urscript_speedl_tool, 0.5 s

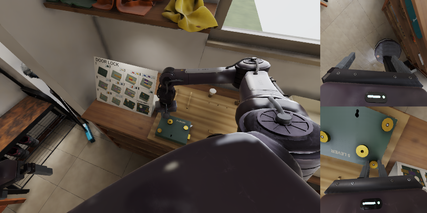R 32 627 363, 0 100 0, -100 0 -4, 23. L -408 433 12, 0 100 0, 86 0 50, 110. Base. Head -30 56. Camera 697, 0 83 56, 100 0 0

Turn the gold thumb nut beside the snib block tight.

speedl(in_tool([0.000, 0.000, 0.001, 0.00, 0.00, -0.17]), a=5) # right
rq_move(168) # right
speedl(in_tool([0.000, 0.000, 0.000, 0.00, 0.00, 0.00]), a=5) # left
rq_move(0) # left
set_base([0.000, 0.000, 0.000])
set_head([0.00, 0.00])
